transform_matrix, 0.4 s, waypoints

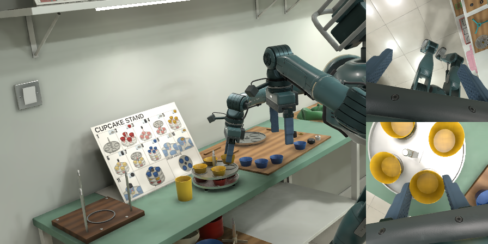R 493 -147 96, 23 3 -97, 15 -99 0, 52. L 311 268 302, 0 0 -100, 26 -97 0, 110. Base. Camera 366 1520 689, 16 -95 -26, -98 -14 -10
right matrix: 0.961 0.147 0.233 0.493 0.144 -0.989 0.030 -0.147 0.235 0.005 -0.972 0.096; gripper: 0.052
left matrix: 0.966 0.258 0.002 0.311 0.258 -0.966 0.001 0.268 0.002 0.000 -1.000 0.302; gripper: 0.110
base: 0.000 0.000 0.000

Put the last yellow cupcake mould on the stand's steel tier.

right matrix: 0.961 0.147 0.234 0.493 0.144 -0.989 0.030 -0.147 0.236 0.005 -0.972 0.076; gripper: 0.046
